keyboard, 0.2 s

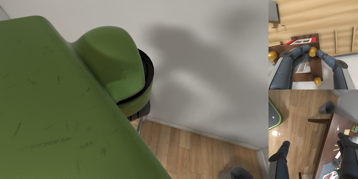R 406 887 -251, 43 90 2, 90 -43 3, 126, tips 0 -75 146, 12 74 147, -12 74 147. L -309 788 688, 4 100 -3, -83 5 56, 17, tips 0 17 145, 12 -17 147, -12 -17 146. Base. Head 68 55. Camera 998, 0 82 58, 100 0 0

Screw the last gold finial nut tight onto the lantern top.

L> a1 r1 q16 x2 thumb 0 6 1 index 0 -7 2 middle 0 -6 2
